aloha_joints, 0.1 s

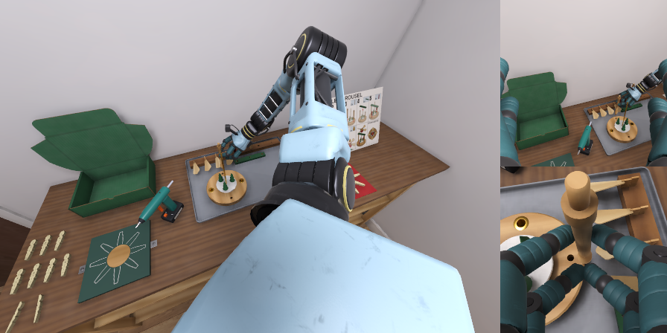R joints -31 118 -33 91 -142 -42 -44, 426 -479 133, 56 46 -69, 64 -77 0, 9, tips 19 -13 131, 19 12 131, -19 6 130, -19 -6 130. L joints 72 43 2 124 -79 79 -72, 349 134 685, 47 -88 -7, -88 -47 -1, 112, tips 19 66 131, 19 -66 131, -19 -66 131, -19 66 131. Torso joints 758. Base. Head -63 49. Camera 89 -70 655, 30 -58 -76, -89 -46 0
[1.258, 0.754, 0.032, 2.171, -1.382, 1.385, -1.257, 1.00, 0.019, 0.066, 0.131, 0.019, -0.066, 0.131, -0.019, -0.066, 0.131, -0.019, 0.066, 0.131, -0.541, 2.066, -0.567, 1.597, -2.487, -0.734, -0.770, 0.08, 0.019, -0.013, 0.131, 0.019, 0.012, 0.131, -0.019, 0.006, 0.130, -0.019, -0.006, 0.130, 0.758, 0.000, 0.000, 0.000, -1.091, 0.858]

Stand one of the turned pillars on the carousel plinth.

[1.258, 0.754, 0.032, 2.171, -1.382, 1.385, -1.257, 1.00, 0.019, 0.066, 0.131, 0.019, -0.066, 0.131, -0.019, -0.066, 0.131, -0.019, 0.066, 0.131, -0.539, 2.073, -0.570, 1.620, -2.484, -0.720, -0.767, 0.00, 0.019, -0.006, 0.128, 0.019, 0.001, 0.126, -0.019, -0.003, 0.127, -0.019, 0.003, 0.127, 0.758, 0.000, 0.000, 0.000, -1.091, 0.857]
